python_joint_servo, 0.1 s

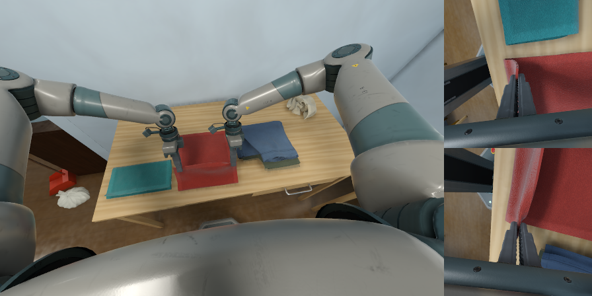R joints 88 26 -118 108 -78 66 -15, 430 -111 898, -37 0 -93, 93 0 -37, 6. L joints 91 28 -122 108 103 -65 -19, 438 139 898, -37 0 -93, 93 0 -37, 3. Torso joints 814. Base. Head -9 57. Camera 125 -10 1526, 53 -8 -84, -15 -99 0
right.servo_j([1.535, 0.462, -2.068, 1.892, -1.367, 1.161, -0.260])
right.gripper.move(0.006)
left.servo_j([1.580, 0.497, -2.133, 1.891, 1.800, -1.129, -0.324])
left.gripper.move(0.003)
torso.move(0.814)
base.move(0.000, 0.000, 0.000)
head.move(-0.151, 1.001)

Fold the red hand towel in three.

right.servo_j([1.495, 0.437, -2.050, 1.753, -1.292, 1.207, -0.384])
right.gripper.move(0.007)
left.servo_j([1.539, 0.469, -2.117, 1.750, 1.880, -1.176, -0.449])
left.gripper.move(0.000)
